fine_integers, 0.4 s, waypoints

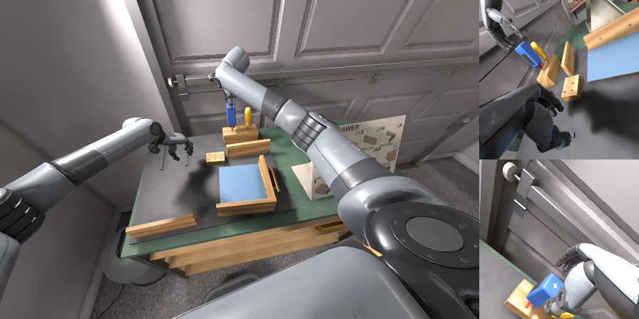R 795 -212 256, 1 -2 -100, 99 -12 1, 66, tips 17 5 124, 27 88 125, 6 88 125, -16 88 121. L 675 51 104, 0 0 -100, -40 92 0, 40, tips 17 -18 123, 26 -75 125, 6 -75 125, -15 -75 121. Base. Camera 124 -26 634, 62 -22 -75, -33 -94 0
79485,-21223,25580,23340,20671,-78,6594,1698,526,12358,2729,8769,12466,560,8770,12494,-1628,8816,12137,67466,5100,10361,-6347,30733,-60,4036,1668,-1826,12329,2611,-7516,12472,560,-7508,12460,-1510,-7518,12125,0,0,0

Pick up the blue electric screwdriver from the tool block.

79043,-21380,18018,23788,20002,342,6601,1707,613,12353,2776,8742,12459,560,8744,12489,-1621,8833,12138,67459,5070,10361,-6347,30732,-56,4019,1658,-1824,12326,2603,-7535,12475,560,-7570,12465,-1554,-7497,12123,-3,0,-5
